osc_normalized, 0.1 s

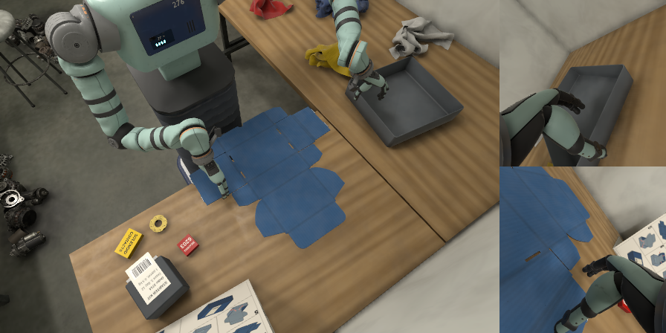R 401 -96 884, -11 -7 -99, 99 1 -11, 81, tips 13 -11 103, 18 88 105, 3 90 105. L 445 474 955, -1 0 -100, -52 -86 0, 66, tips 13 0 104, 18 -79 106, 4 -79 105. Base. Camera 791 -159 1710, -41 19 -89, 53 84 -6

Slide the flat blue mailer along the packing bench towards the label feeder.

[0.000, 0.000, 0.000, 0.000, 0.000, 0.000, -1.00, 0.000, 0.000, 0.000, 0.000, 0.000, 0.000, 0.000, 0.000, 0.000, 0.005, 0.003, -0.062, 0.000, 0.000, 0.014, -0.65, 0.000, 0.000, 0.000, 0.000, 0.000, 0.000, 0.000, 0.000, 0.000, 0.000, 0.000, 0.000]
